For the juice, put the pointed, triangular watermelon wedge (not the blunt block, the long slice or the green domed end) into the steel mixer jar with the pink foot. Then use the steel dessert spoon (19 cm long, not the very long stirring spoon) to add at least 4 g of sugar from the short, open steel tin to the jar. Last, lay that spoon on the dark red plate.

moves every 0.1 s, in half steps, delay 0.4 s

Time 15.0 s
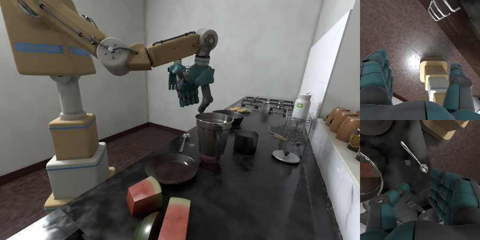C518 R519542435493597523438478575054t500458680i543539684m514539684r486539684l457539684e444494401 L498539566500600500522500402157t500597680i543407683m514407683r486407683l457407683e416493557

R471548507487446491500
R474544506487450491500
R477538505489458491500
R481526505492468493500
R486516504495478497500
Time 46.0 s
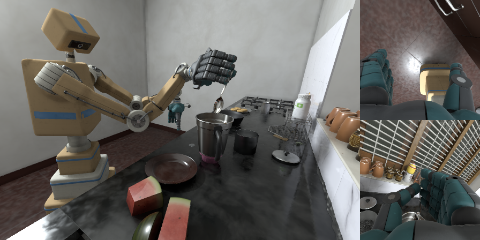C518 R547504409561496421428454447000t500488680i543512683m514512683r486512683l457512683e452560429 L497611566500600500521500402157t500597680i543407683m514407683r486407683l457407683e417569559

R567528553494446515500
R562544548494450515500
R554560539495458513500
R543572533497464510500
R534580526501470507500
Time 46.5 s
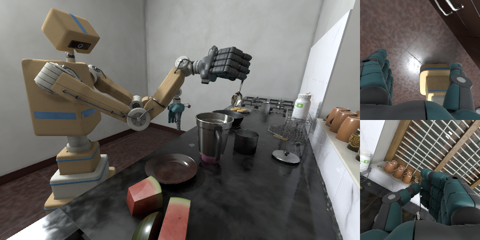C518 R566503424589504454464443426000t500488680i543512683m514512683r486512683l457512683e455557424 L498611566500600500521500402157t500597680i543407683m514407683r486407683l457407683e417569559

R529584518502476505500
R520582509509480500500
R512582500516484495500
R504580489524490490500
R499574481527496488500
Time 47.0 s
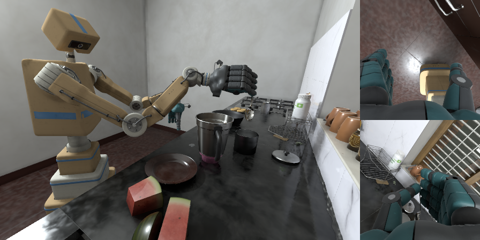C518 R580522434598512485495439421000t500488680i543512683m514512683r486512683l457512683e453560415 L498611566500600500521500402157t500597680i543407683m514407683r486407683l457407683e417569559

R496566482525498488500
R496554486516498491500
R497542489504500497500
R498530492491500504500
R497522496481500510500
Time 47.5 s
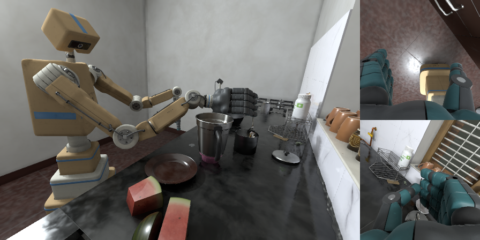C518 R583543432600506496499455411000t500488680i543512683m514512683r486512683l457512683e446571408 L497611566500600500521500402157t500597680i543407683m514407683r486407683l457407683e417569559

R499520497474502513500
R500516504471502516500
R500514512468500517500
R501508519468500517500
R503500524469500515500
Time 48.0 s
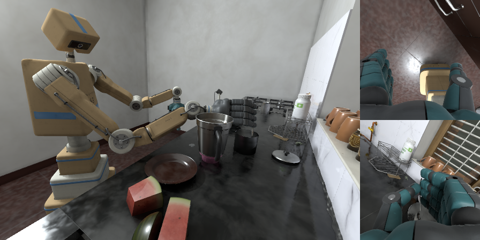C518 R583553430600508496501450413000t500488680i543512683m514512683r486512683l457512683e442575407 L497611566500600500521500402157t500597680i543407683m514407683r486407683l457407683e417569559

R505494528469500515500
R504492530469500515500
R504494530467502514500
R504496525468502512500
R503496524469504510500
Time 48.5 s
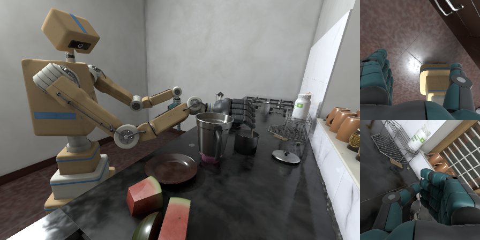C518 R584558434598520492509427432000t500488680i543512683m514512683r486512683l457512683e445572412 L498611566500600500521500402157t500597680i543407683m514407683r486407683l457407683e417569559

R501494523469504506500
R500492525471504502500
R500490525473506499500
R500486525474506497500
R497484521472506493500
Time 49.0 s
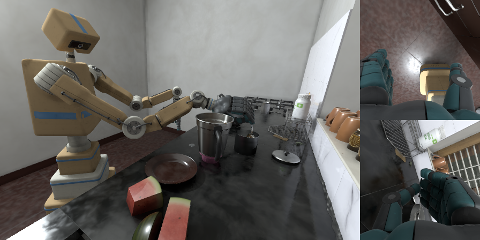C518 R586558442594528482518412456000t500488680i543512683m514512683r486512683l457512683e449566423 L498611566500600500521500402157t500597680i543407683m514407683r486407683l457407683e417569559

R496482516471506491500
R496484511473504492500
R499484506478504495500
R498488504486502497500
R496492500493500496500
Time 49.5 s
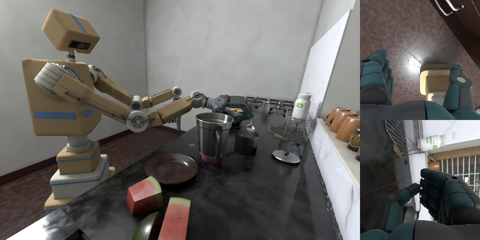C518 R587555448594519471513403480000t500488680i543512683m514512683r486512683l457512683e450562433 L497611566500600500521500402157t500597680i543407683m514407683r486407683l457407683e417569559

hold
hold
hold
hold
hold
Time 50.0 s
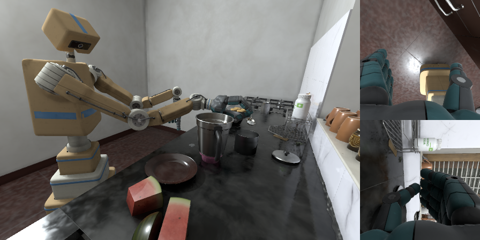C518 R587553450594510467508401494000t500488680i543512683m514512683r486512683l457512683e450561437 L497611566500600500521500402157t500597680i543407683m514407683r486407683l457407683e417569559

R496494495
R494494494
hold
hold
R496494498
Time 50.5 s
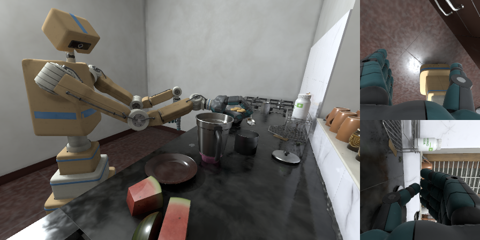C518 R587553450594510467508401494000t500488680i543512683m514512683r486512683l457512683e450561437 L497611566500600500521500402157t500597680i543407683m514407683r486407683l457407683e417569559

R496490495498502499500
R485472485497508501500
R476450473496516503500
R467436464496522503500
R464436457496526503500
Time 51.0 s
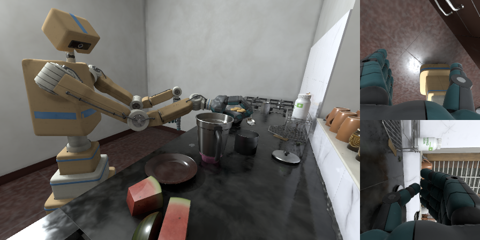C518 R587553449594510467508401494000t500488680i543512683m514512683r486512683l457512683e450562436 L497611566500600500521500402157t500597680i543407683m514407683r486407683l457407683e417569559

R461444451496530503500
R458452447496532503500
R456466444495534502500
R455476441495536502500
R454492438495538502500
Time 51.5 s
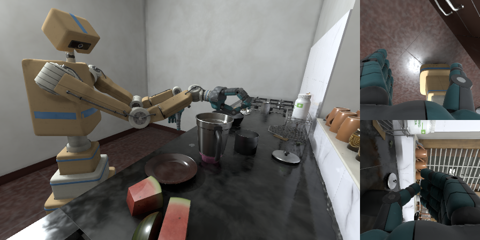C518 R580540440586510451509401496000t500488680i543512683m514512683r486512683l457512683e451559437 L497611566500600500521500402157t500597680i543407683m514407683r486407683l457407683e417569559

R453502440497538501500
R457506446500532496500
R462498456504526489500
R472490468512518479500
R481476480516510468500
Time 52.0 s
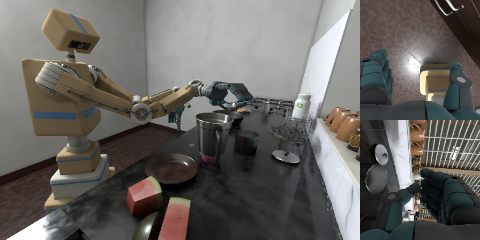C518 R568534424566509426510401497000t500488680i543512683m514512683r486512683l457512683e453554438 L497611566500600500521500402157t500597680i543407683m514407683r486407683l457407683e417569559

R483470489519504462500
R484468491520500461500
R482466492520500461500
R478468490519500462500
R473468487519500462500
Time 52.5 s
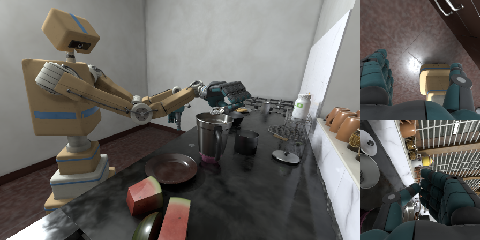C518 R561532416554506416489402486000t500488680i543512683m514512683r486512683l457512683e454554437 L497611566500600500521500402157t500597680i543407683m514407683r486407683l457407683e417569559

R469470485519500462500
R466470483518500464500
R466470483518502464500
R467472482518502464500
R467472482517500466500
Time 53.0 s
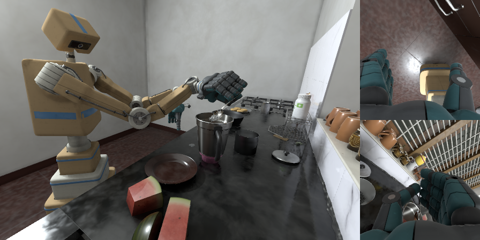C518 R556524413556502417455417468000t500488680i543512683m514512683r486512683l457512683e452558434 L497611566500600500521500402157t500597680i543407683m514407683r486407683l457407683e417569559

R468474484516500468500
R473476487513502473500
R480484491508502482500
R488488493506502489500
R493492496503500495500
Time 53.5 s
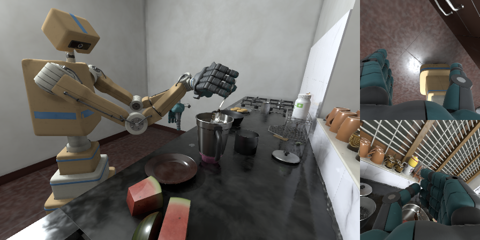C518 R547517409556497417431443455000t500488680i543512683m514512683r486512683l457512683e449564431 L497611566500600500521500402157t500597680i543407683m514407683r486407683l457407683e417569559

hold
hold
R497496501500502500500
hold
hold
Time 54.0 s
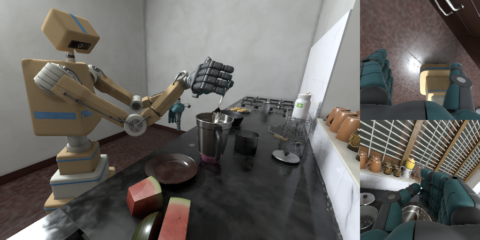C518 R544514407555496417424456452000t500488680i543512683m514512683r486512683l457512683e449565429 L498611566500600500521500402157t500597680i543407683m514407683r486407683l457407683e417569559

R496496498
hold
hold
R497496501
hold
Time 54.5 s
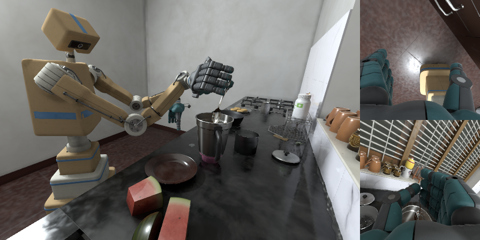C518 R544514407555496416424456453000t500488680i543512683m514512683r486512683l457512683e449565430 L498611566500600500521500402157t500597680i543407683m514407683r486407683l457407683e417569559

hold
hold
R499466502500498500500
R504436505500494500500
R515430515498484504500
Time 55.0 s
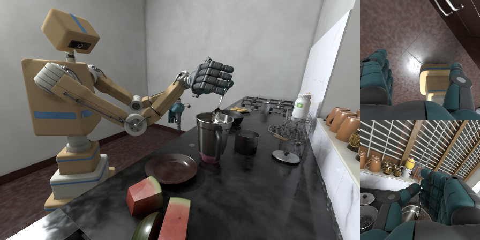C518 R544514407555496416424456452000t500488680i543512683m514512683r486512683l457512683e449565430 L497611566500600500521500402157t500597680i543407683m514407683r486407683l457407683e417569559

R530448528497474510500
R548470540495460513500
R563488551494450515500
R572506556493444517500
R573516558495442518500
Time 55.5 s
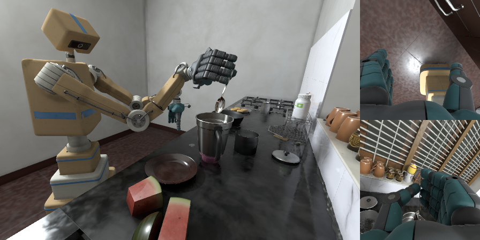C518 R547503410562497421429453447000t500488680i543512683m514512683r486512683l457512683e452560429 L497611566500600500521500402157t500597680i543407683m514407683r486407683l457407683e417569559

R567536553496444516500
R557554545495450513500
R548572538496458511500
R540578531498466508500
R531586522502472505500
